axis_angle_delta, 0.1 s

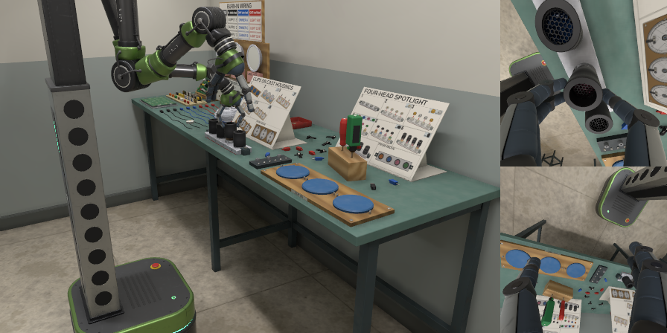R 280 -479 1128, 4 14 -99, -46 88 10, 126, tips 0 -75 146, 12 74 147, -12 74 147. L 538 81 905, -4 2 -100, 91 -42 -4, 47, tips 0 33 145, 12 -32 146, -12 -31 146. Base. Camera -251 -1620 1380, 43 83 -34, 88 -47 -2

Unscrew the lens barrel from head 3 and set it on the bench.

right position: 0.0 0.0 0.0; thumb: 0.0 0.0 0.0; index: 0.0 0.0 0.0; middle: 0.0 0.0 0.0
left position: -0.1 0.1 4.4; rotation: 0.52 0.63 -0.57 0.1; gripper: 3.3; thumb: 0.0 -1.5 -0.3; index: 0.0 1.2 -0.2; middle: 0.0 1.1 -0.2
base: 0.0 0.0 0.0
